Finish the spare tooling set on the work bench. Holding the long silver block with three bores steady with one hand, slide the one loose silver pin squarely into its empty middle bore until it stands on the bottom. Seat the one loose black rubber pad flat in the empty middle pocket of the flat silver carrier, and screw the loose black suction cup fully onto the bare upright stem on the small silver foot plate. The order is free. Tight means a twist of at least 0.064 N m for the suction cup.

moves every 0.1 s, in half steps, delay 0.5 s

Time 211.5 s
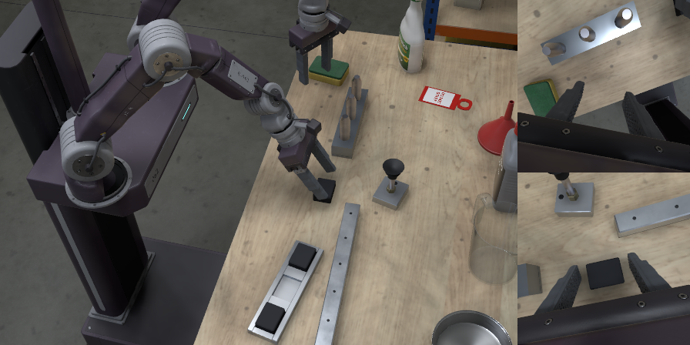C550 R520817510543589486471499404078e444714510 L516789571500600500421500438059e456702582

R494496501510500531500
R493498499505500518500
hold
hold
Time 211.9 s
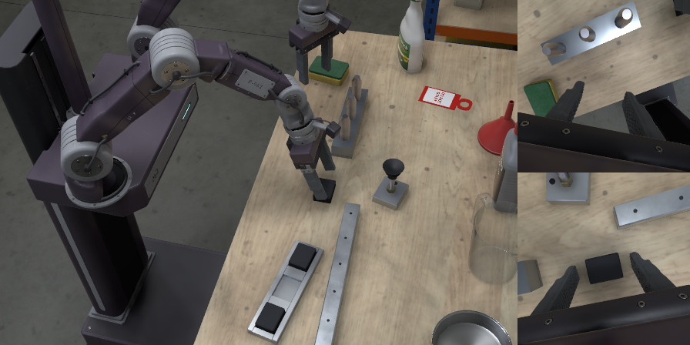C550 R519817511524597492471499404078e449718508 L516789571500600500421500438059e456702582

hold
R497518499
R497536499
R497542499
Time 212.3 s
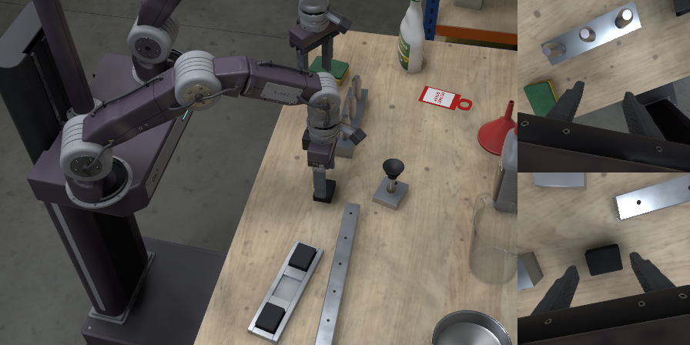C550 R518816512500600500472500404078e457729505 L516789571500600500421500438059e456702582

R497534499
R497518499
hold
hold
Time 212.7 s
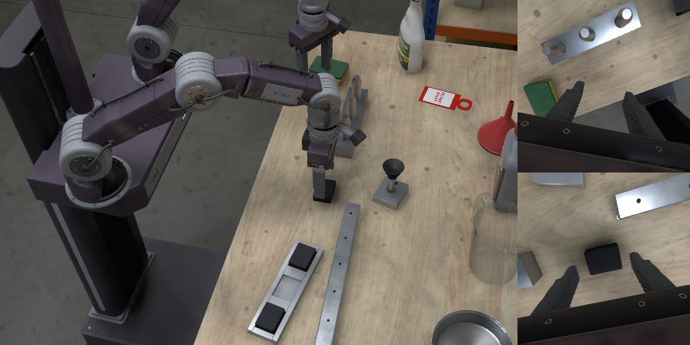C550 R518819512500600500472500404078e458730506 L516789571500600500421500438059e456702582

R497498499500500500470
hold
hold
hold
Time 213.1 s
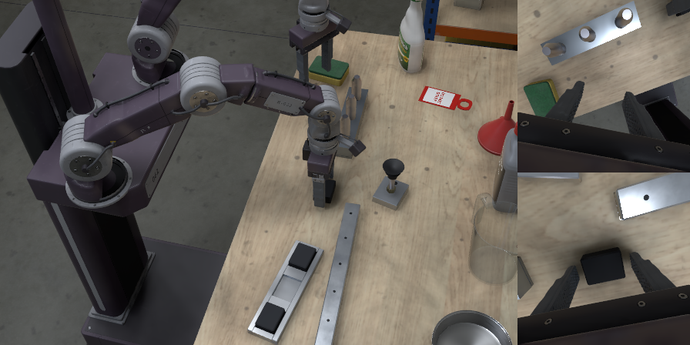C550 R518825512500600500471500404078e459732506 L516789571500600500421500438059e456702582

R498496496
R494480489
R489460476500502500500
R478450451499504503500
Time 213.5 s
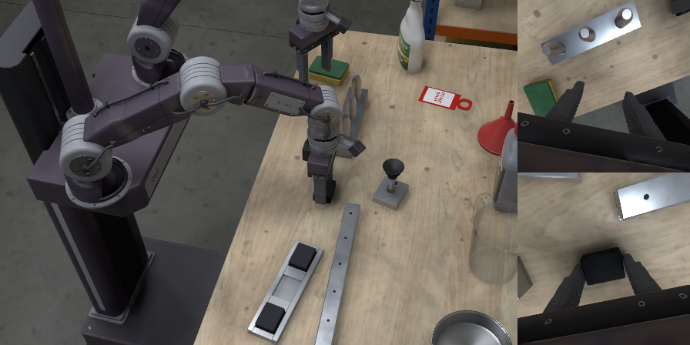C550 R518825512500600500471500404055e459732506 L516789571500600500421500438059e456702582

R469452426500506504500
R463456409498508505500
R460462404498508505500
R460468401497506506500
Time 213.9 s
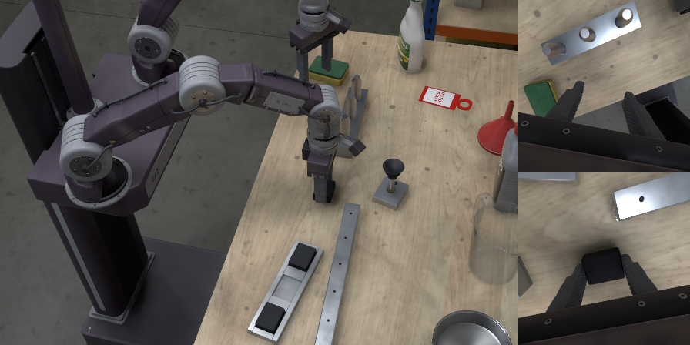C550 R517822510500600500471500404053e458731505 L516789571500600500421500438059e456702582

R459476397497508506500
R459486397497508506500
R458494396497508506500
R458504396497508506500
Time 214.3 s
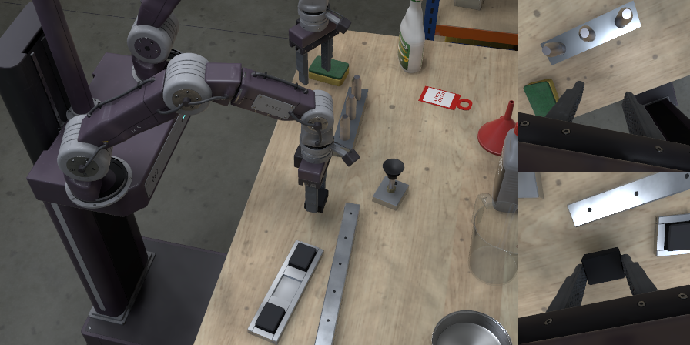C550 R510812492497600500466499406053e452722495 L516789571500600500421500438059e456702582

R461512398498508505500
R463520406498506505500
R466524416496506505500
R476530443
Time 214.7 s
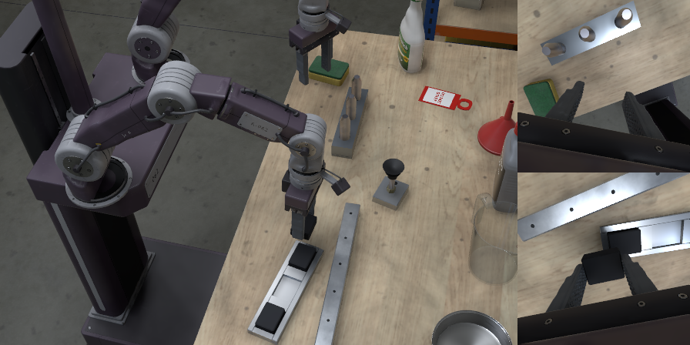C550 R502809470493600499461496408053e449719485 L516789571500600500421500438059e456702582

R487532471498502501500
R494522489
hold
hold
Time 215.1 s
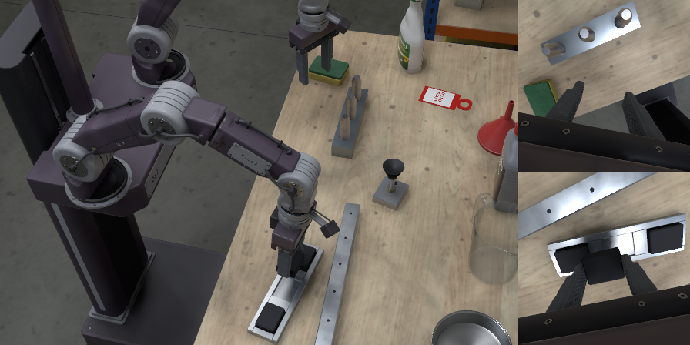C550 R495813450489599499457494410053e448722475 L516789571500600500421500438059e456702582

hold
hold
hold
R499498503
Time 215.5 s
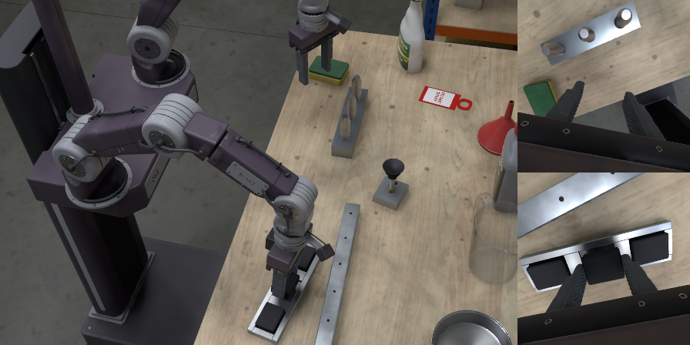C550 R494817446488599498456493411053e448725473 L516789571500600500421500438059e456702582

R500498504
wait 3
R496506502
R496512502
R498512501
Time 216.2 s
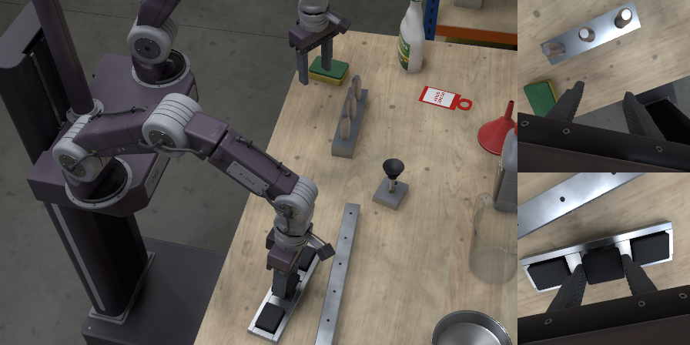C550 R494817446488599498456493411053e449725473 L516789571500600500421500438059e456702582

R501508502
R506504503
R509502504
R506502503499500498500
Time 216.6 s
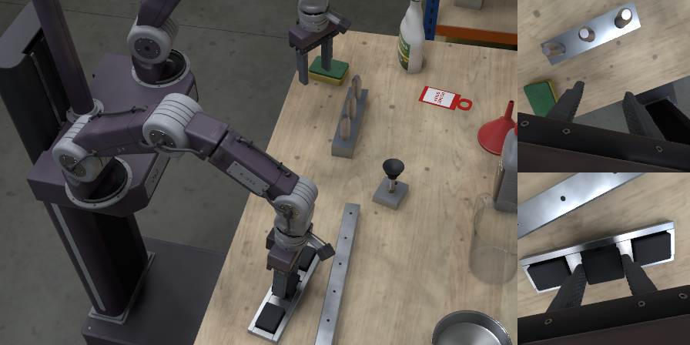C550 R494819446488599498456493411053e449725473 L516789571500600500421500438059e456702582

R503504501501500493500
R498506501502500487500
R496508500503500485500
R495506498501500486500
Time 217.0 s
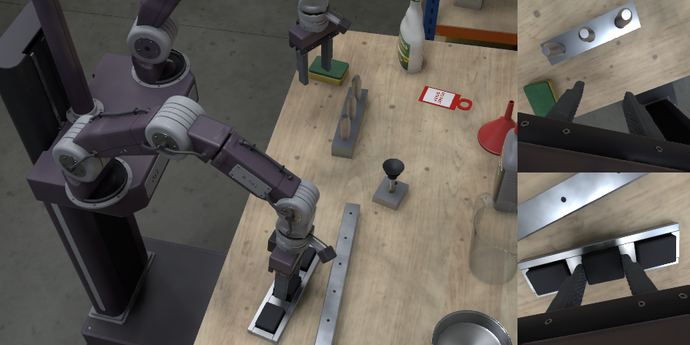C550 R495820447488599498456493411053e450727473 L516789571500600500421500438059e456702582

R495504498502500490500
R496504500
R496504502
hold
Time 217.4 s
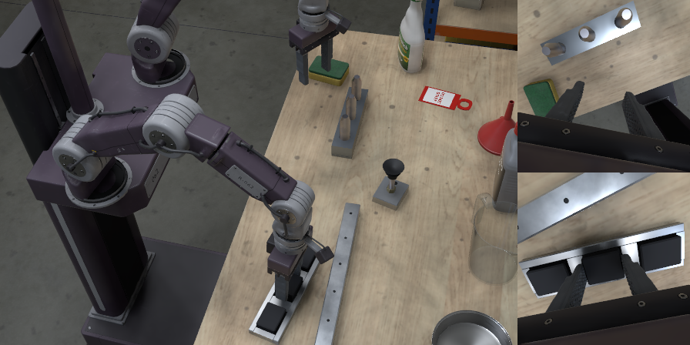C550 R495822447496600499456497410053e448724473 L516789571500600500421500438059e456702582

hold
R496504502500500500515
hold
hold
hold
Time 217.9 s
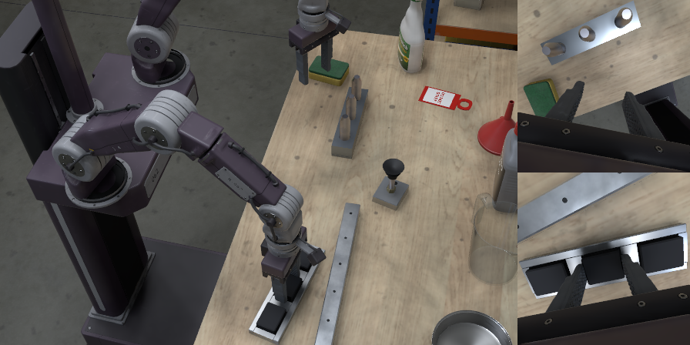C550 R495823446500600500455500410053e446722472 L516789571500600500421500438059e456702582

R498488501
R496462500
R486436494
R470418487
R458408482
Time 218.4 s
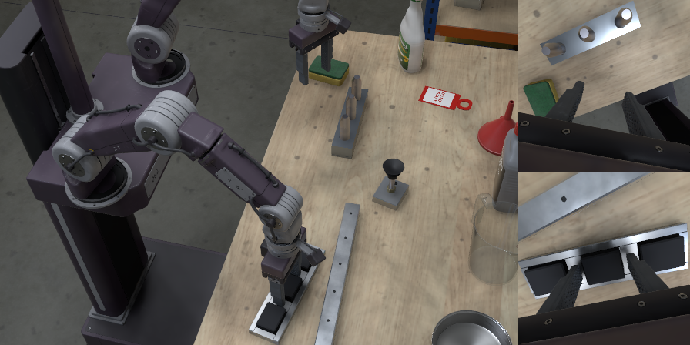C550 R495823447500600500455500410068e446722472 L516789571500600500421500438059e456702582

R454406477
R455418476
R464436483
R476458490
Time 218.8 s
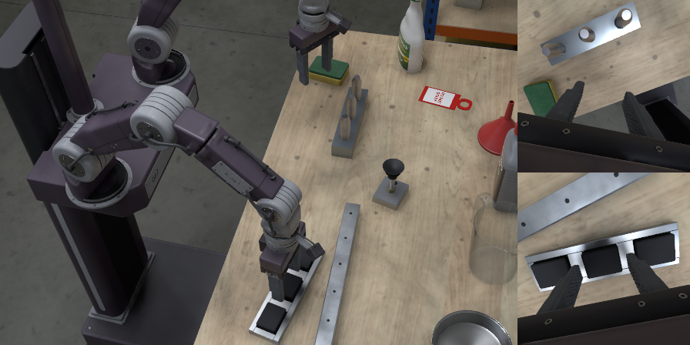C550 R493814446500600500456500410068e441716473 L516789571500600500421500438059e456702582

hold
hold
hold
hold
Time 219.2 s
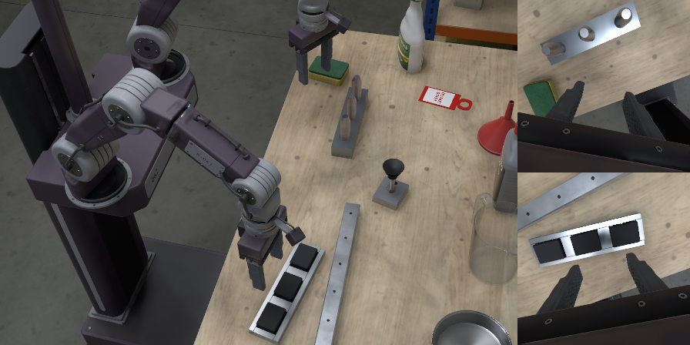C550 R484796441501600500455500410068e432708474 L516788571500600500421500438059e456702582

hold
hold
hold
R498498501
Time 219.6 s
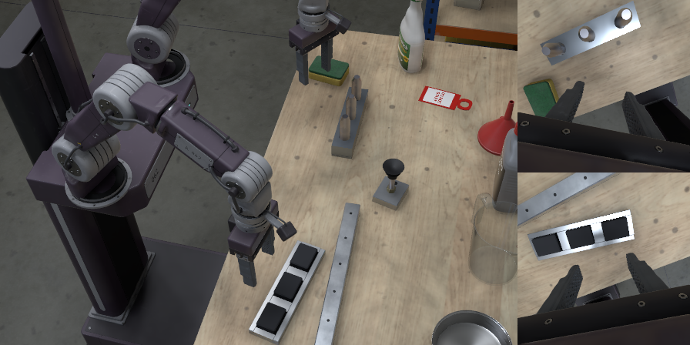C550 R482792440500600500455500410068e431708474 L516789571500600500421500438059e456702582

hold
hold
hold
hold
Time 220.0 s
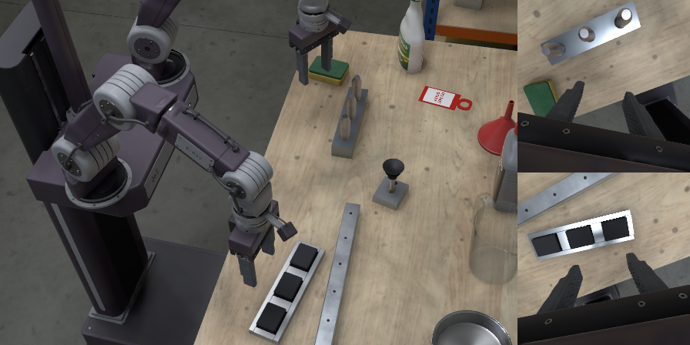C550 R482792440500600500455500410068e431708474 L516789571500600500421500438059e456702582

hold
hold
hold
hold
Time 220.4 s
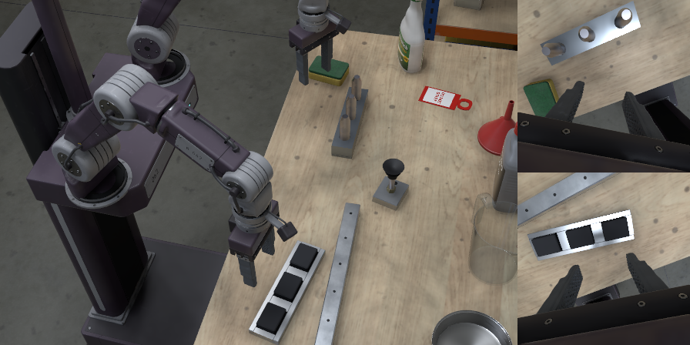C550 R482792440500600500455500410068e431708474 L516789571500600500421500438059e456702582

done
